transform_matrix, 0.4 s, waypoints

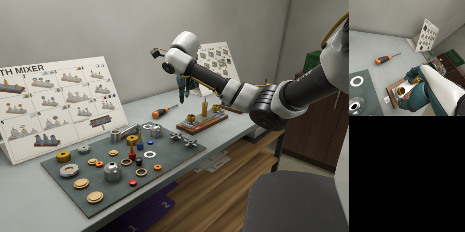R 449 -589 146, 0 0 -100, 19 -98 0, 51, tips 15 14 125, 23 80 125, 6 80 125, -10 40 65, -21 39 59. Base. Camera 165 221 434, 34 -85 -39, -93 -37 2
matrix: 0.982 0.188 0.002 0.449 0.188 -0.982 0.002 -0.589 0.002 -0.001 -1.000 0.146; gripper: 0.051; thumb: 0.015 0.014 0.125; index: 0.023 0.080 0.125; middle: 0.006 0.080 0.125; ring: -0.010 0.040 0.065; little: -0.021 0.039 0.059
base: 0.000 0.000 0.000

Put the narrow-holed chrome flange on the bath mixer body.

matrix: 0.959 0.285 0.002 0.515 0.285 -0.959 0.000 -0.454 0.001 0.001 -1.000 0.129; gripper: 0.061; thumb: 0.015 0.009 0.125; index: 0.023 0.085 0.126; middle: 0.006 0.085 0.126; ring: -0.010 0.040 0.066
